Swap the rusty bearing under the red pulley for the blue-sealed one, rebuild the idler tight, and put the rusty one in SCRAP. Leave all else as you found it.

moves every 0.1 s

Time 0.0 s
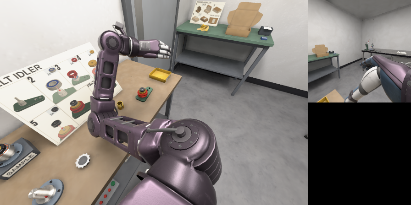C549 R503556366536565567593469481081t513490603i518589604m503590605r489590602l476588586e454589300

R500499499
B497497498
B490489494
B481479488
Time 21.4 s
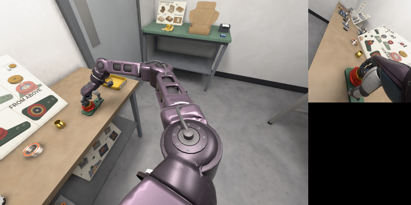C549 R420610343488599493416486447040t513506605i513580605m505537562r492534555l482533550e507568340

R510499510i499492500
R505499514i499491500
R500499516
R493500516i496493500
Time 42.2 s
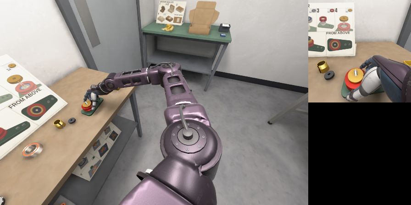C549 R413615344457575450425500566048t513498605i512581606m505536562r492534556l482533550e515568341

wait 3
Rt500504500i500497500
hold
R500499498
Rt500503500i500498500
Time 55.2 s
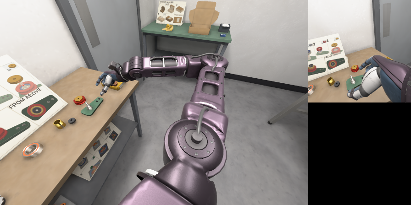C549 R440583341434562457446500584041t513503605i513576606m505536562r492534555l482533549e549557334

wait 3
R499500499
hold
hold
R499500499 B501502502
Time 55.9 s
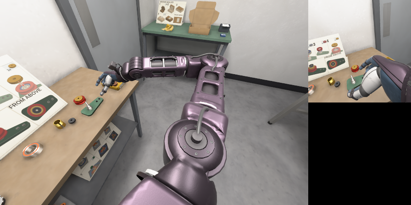C549 R440584340434561457446500584041t513503605i513576606m505536562r492534555l482533549e549557334

B503509509
B506518519
B508528529
B511537538
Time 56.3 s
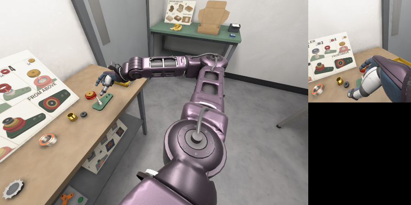C549 R439584340434561457446500584041t513503605i513576606m505536562r492534555l482533549e551557334

B513545546
B515552553
B517557559
B518563564
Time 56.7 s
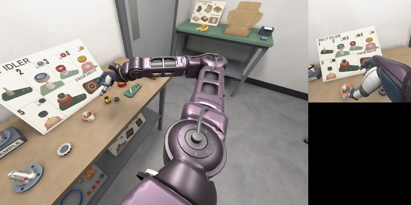C549 R439584340434561457445500584041t513503605i513576606m505536562r492534555l482533549e553557334

B518565567
B518567568
B518567568
B517566567
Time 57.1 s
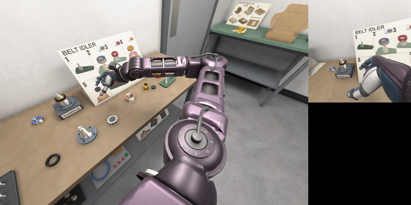C549 R440584340434561457446500584041t513503605i513576606m505536562r492534556l482533549e554557335

B517562564
B516557559
B515552553
B513545546
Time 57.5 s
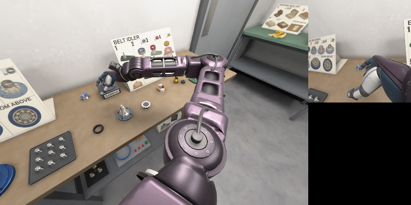C549 R440584341434561457446500584041t513503605i513576606m505536562r492534556l482533549e553557335

B511536538
B508527528
B506518519
B503508509
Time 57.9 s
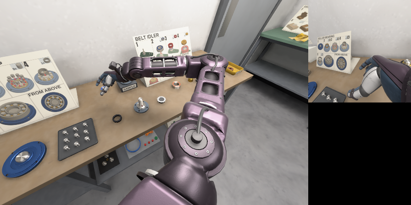C549 R440584341434562457446500584041t513503605i513576606m505536562r492534556l482533549e550557334

hold
hold
hold
hold
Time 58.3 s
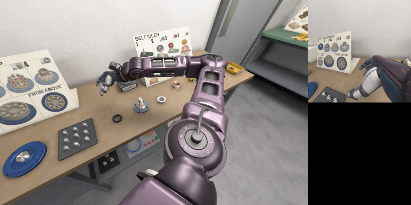C549 R440584340434561457446500584041t513503605i513576606m505536562r492534556l482533549e548557333

hold
hold
hold
R496502507503500496500t500498500i500502500
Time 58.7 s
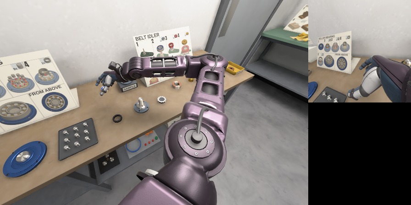C549 R440584341434562457446500584041t513503605i513576606m505536562r492534556l482533549e549557334

R491505516506501491500
R487508524508501487500
R485510528509501485500
R484510529510501484500
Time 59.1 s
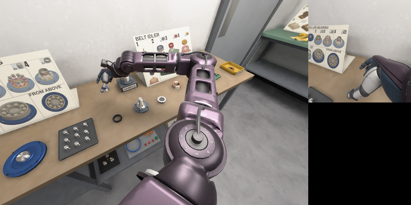C549 R435588351446576465446501584043t513501605i513578606m505536562r492534556l482533549e541557337

R484510529510502483500
R484511530511502483500
R484511530511502484500
R485511530511502484500
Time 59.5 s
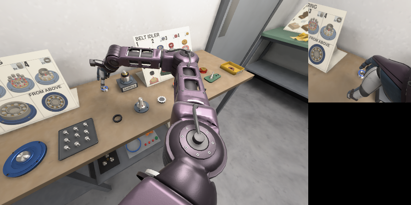C549 R431592362462589475448501585043t513501605i513578606m505536562r492534556l482533549e527557340

R485511530511502484500
R484511530511502483500
R484512529511502483500
R484514529511502483500
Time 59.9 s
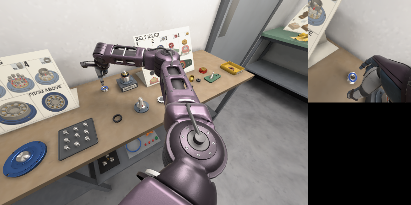C549 R425598376486598490450501587043t513501605i513578606m505536562r492534556l482533549e511556341

R485518528510501485500
R489524522508501489500e467503495
R494528513506501493500e477505496
R498519505
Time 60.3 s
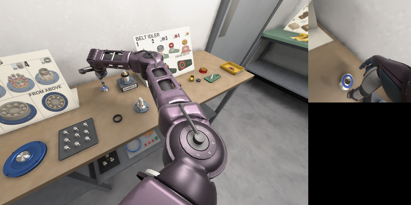C549 R421607384500600499451501587043t513501605i513578606m505536562r492534556l482533549e497557339

R500508501
hold
hold
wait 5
R501498498
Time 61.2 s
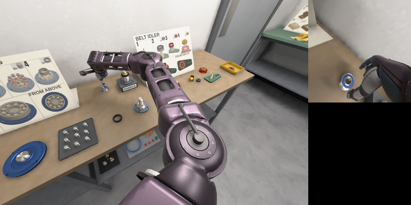C549 R421608384500600500451500587043t513501605i513578606m505536562r492534556l482533549e496558339

hold
R501498499
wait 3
Ri500501500m500500501
Rt500497500i501504500m499501510
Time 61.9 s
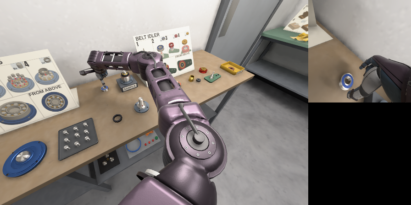C549 R421608384500600500451500587044t513501605i513578606m505536562r492534556l482533549e496557339

Rt500493500i504508500m499509528
Rt500490499i506509499m499533540
Rt500492499i506507499m501550532
Rt500495499m501540516
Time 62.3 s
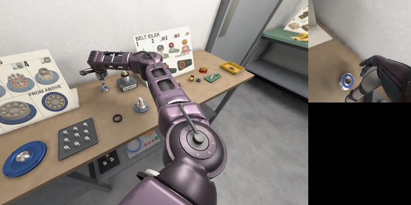C549 R421608384500600500451500587071t513492604i519588605m504564603r492534556l482533549e496557339

Rm501526502
hold
Rm500505499
R500505498t500509501i500488500m500489499
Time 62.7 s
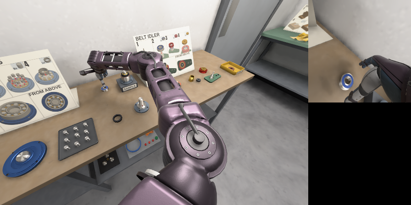C549 R421608384500600500451500587081t513490603i520588605m505589605r492534556l482533549e496557339

R498517498i500488501m500488500
R498524498t500508501m500489500
R498523499t500506500
R500517499t500504501m500499500
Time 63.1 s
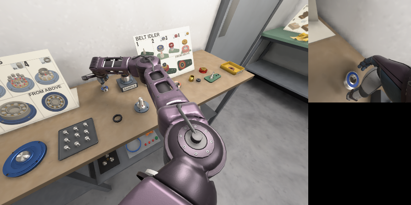C549 R421615384500600500451500587066t513499604i520576606m505577605r492534556l482533549e495561338

R501515498t500510501i500496500m500496500r500500498l500500499
R501510498t500504500i500499500m500498500r500500499l500500501
R500506499t500509500i499497500m500495500r500500498l501500499
R500501499t500497499i500502500m500502500r500500501l501500501
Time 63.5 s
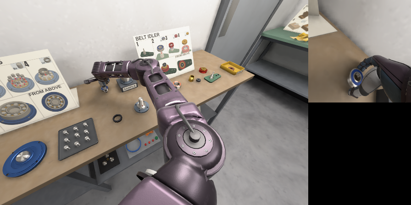C549 R421620384500600500451500587055t513507605i520574606m505574605r492534554l482533549e494563338

hold
hold
Rt500497500
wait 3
Rt500505500i500497500m500495500
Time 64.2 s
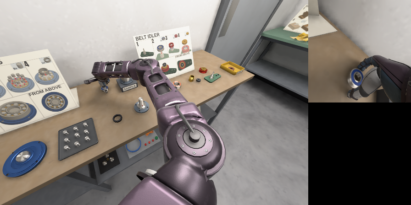C549 R421620384500600500451500587061t513502605i520576606m505576605r492534555l482533550e494563338

hold
Ri500497500m500495500
Rt500504500i500496500m500495500
Rt500504500m500495500
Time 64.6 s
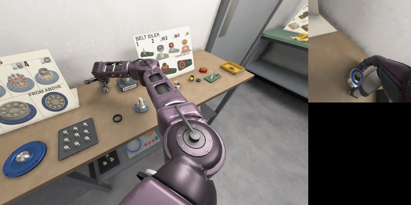C549 R421620384500600500451500587051t513507605i520572606m505570605r492534555l482533550e494563338

Rt500504500i500496500m500495500
Rt500504500i500496500m500495500
Rt500504500i500496500m500495500
Rt500499500i500495500m500500499
Ri500498500m500501500
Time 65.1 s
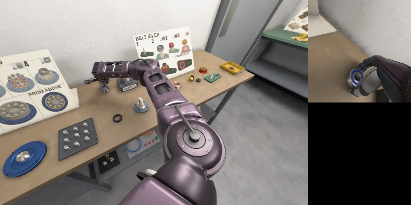C549 R421620384500600500451500587043t513510605i520567606m505566606r492534555l482533550e494563338

Rt500509499i500496499m500496499l500500499
Rt501519497i499493499m500491498r500500497l500500498
R500496499t502525495i499490498m500488497
R500484499i499489498l500500498
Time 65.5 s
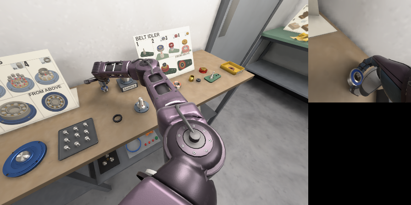C549 R421620384500600500451500587040t513512604i520566605m505565605r492534553l482533548e494563338

R500470498t502524495i499488498m500487497r500500498l500500498
R501460494499499501500r500500498
R502457489497499503500r500500498l501500498
R504459478494497508500
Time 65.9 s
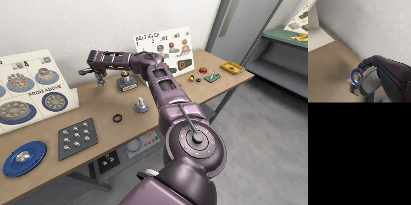C549 R421607382498600498451500587040t513512604i521565605m505564605r492534551l482533546e497558339

R506465468491496512500r500500498l500501498e533486505
R507473461489495514500
R507479457488495515500
R506482456487494516500r500501498l500501498
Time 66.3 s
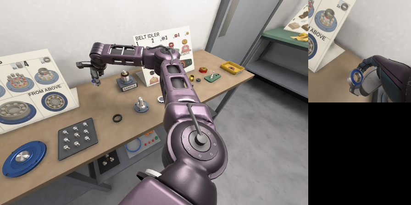C549 R422594366478596483445502583040t513512604i521565605m505564605r492534549l482534544e510554341

R506484456487494516500
R506484456487494517500
R506484456487494516500
R506484456487494516500r499501499
